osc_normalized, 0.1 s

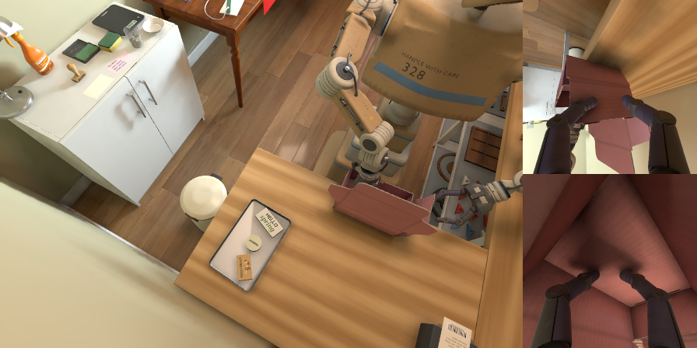R 467 -13 779, 24 25 -94, -72 70 0, 29, tips 0 -23 146, 0 22 147. L 433 190 875, 49 -59 -64, 81 58 9, 36, tips 0 26 146, 0 -26 146. Base. Camera 929 -179 1723, -38 -20 -90, -46 89 -1

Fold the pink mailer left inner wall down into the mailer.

[0.000, 0.000, 0.000, 0.000, 0.000, 0.000, 0.32, 0.000, 0.000, 0.000, 0.000, 0.000, 0.000, 0.019, -0.069, 0.005, -0.094, 0.071, 0.134, 0.29, 0.000, 0.007, 0.000, 0.000, -0.012, 0.000, 0.000, 0.000, 0.000]
